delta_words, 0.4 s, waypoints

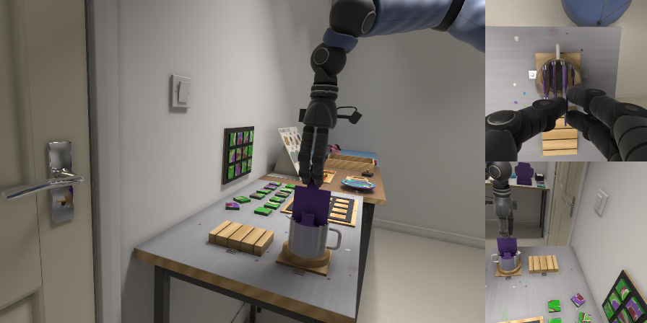R 177 143 653, -2 100 -5, -46 -6 -89, 0, tips 0 -10 177, 15 9 179, -15 11 178. Camera 359, 1 18 98, 100 -6 0

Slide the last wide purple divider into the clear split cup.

R down 50 ccw 1t500512495i500491496m500491496
